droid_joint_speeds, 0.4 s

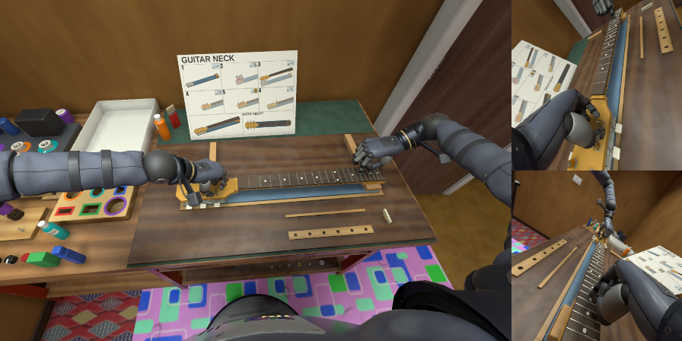R joints 43 61 -54 59 132 -86 -101, 469 -397 931, -6 34 -94, 9 94 33, 0, tips 21 44 80, 18 41 121, 6 43 75, -10 40 66, -22 39 60. L joints 83 38 -113 108 56 -31 30, 475 52 922, 0 0 -100, -53 85 0, 10, tips 13 -29 124, 15 -65 125, 7 -43 75, -10 -40 66, -21 -39 59. Torso joints 788. Base. Head -9 54. Camera 121 -11 1492, 58 -9 -81, -16 -99 0

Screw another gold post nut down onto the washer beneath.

[0.00, 0.00, 0.00, 0.00, 0.00, 0.00, 0.00, 1.00, 0.000, 0.000, 0.000, 0.000, 0.001, 0.002, 0.000, 0.000, 0.000, 0.000, 0.000, 0.000, 0.000, 0.000, 0.000, -0.14, 0.05, 0.23, 0.16, -0.40, -0.36, 0.57, 1.00, 0.006, -0.035, -0.009, 0.006, 0.035, -0.008, 0.000, 0.000, -0.008, 0.000, -0.001, -0.008, 0.001, 0.000, -0.007, 0.000, 0.000, 0.000, 0.000, 0.00, 0.00]
